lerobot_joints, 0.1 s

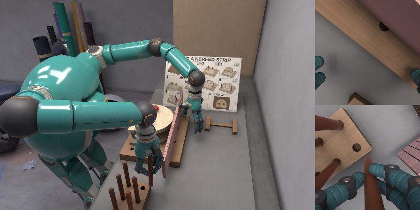R joints 128 77 -114 104 111 -71 -13, 483 -277 143, -1 0 -100, 55 84 -1, 4, tips 0 -11 145, 12 10 146, -12 12 146. L joints 113 40 -97 67 111 -79 -6, 576 104 80, -8 1 -100, -61 79 5, 110, tips 0 64 145, 12 -63 146, -12 -63 146. Torso joints 442. Base. Camera 675 -774 739, -24 81 -53, 97 25 -6
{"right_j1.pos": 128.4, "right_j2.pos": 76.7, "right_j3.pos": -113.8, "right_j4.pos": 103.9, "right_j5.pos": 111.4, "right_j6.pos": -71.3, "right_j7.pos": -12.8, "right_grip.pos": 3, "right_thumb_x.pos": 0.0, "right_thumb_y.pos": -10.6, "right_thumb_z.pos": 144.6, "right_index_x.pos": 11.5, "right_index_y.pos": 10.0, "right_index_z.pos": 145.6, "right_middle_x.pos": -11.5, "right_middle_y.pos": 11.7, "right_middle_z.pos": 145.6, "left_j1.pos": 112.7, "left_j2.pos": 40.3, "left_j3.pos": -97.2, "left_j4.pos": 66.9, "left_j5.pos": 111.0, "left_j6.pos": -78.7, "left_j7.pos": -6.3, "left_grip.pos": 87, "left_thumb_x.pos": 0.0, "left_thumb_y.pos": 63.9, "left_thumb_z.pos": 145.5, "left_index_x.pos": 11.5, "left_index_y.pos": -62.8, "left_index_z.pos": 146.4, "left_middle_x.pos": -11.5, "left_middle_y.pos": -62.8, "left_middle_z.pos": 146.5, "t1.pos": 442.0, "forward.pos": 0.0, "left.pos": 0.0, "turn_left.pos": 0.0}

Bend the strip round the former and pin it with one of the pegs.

{"right_j1.pos": 126.1, "right_j2.pos": 70.0, "right_j3.pos": -112.5, "right_j4.pos": 93.0, "right_j5.pos": 115.2, "right_j6.pos": -72.6, "right_j7.pos": -25.3, "right_grip.pos": 0, "right_thumb_x.pos": 0.0, "right_thumb_y.pos": -1.5, "right_thumb_z.pos": 140.6, "right_index_x.pos": 11.5, "right_index_y.pos": 3.9, "right_index_z.pos": 142.9, "right_middle_x.pos": -11.5, "right_middle_y.pos": 1.9, "right_middle_z.pos": 141.7, "left_j1.pos": 112.8, "left_j2.pos": 42.7, "left_j3.pos": -99.9, "left_j4.pos": 64.6, "left_j5.pos": 112.9, "left_j6.pos": -78.5, "left_j7.pos": 2.5, "left_grip.pos": 87, "left_thumb_x.pos": 0.0, "left_thumb_y.pos": 63.8, "left_thumb_z.pos": 145.5, "left_index_x.pos": 11.5, "left_index_y.pos": -63.2, "left_index_z.pos": 146.0, "left_middle_x.pos": -11.5, "left_middle_y.pos": -62.6, "left_middle_z.pos": 147.1, "t1.pos": 441.9, "forward.pos": 0.1, "left.pos": 0.0, "turn_left.pos": 0.0}
